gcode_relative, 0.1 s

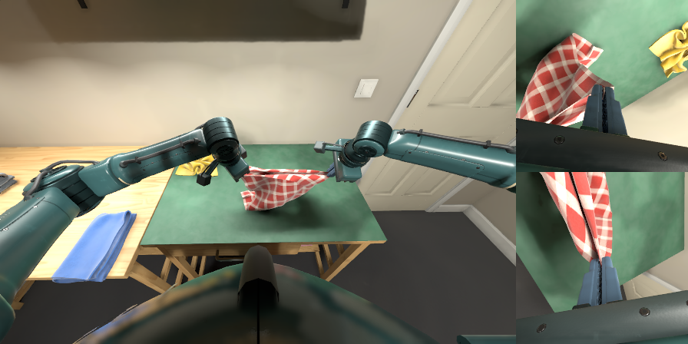R 509 -237 1007, 42 2 -91, 91 -3 42, 3. L 498 73 1021, 42 -1 -91, 71 63 32, 3. Base. Head 0 45. Camera 111 0 1409, 71 0 -71, 0 -100 0

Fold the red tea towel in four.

T1 G91 G1 X0.0 Y0.0 Z0.0 A0.0 B0.0 C0.0 S0.0
T2 G91 G1 X0.0 Y0.0 Z0.0 A0.0 B0.0 C0.0 S0.0
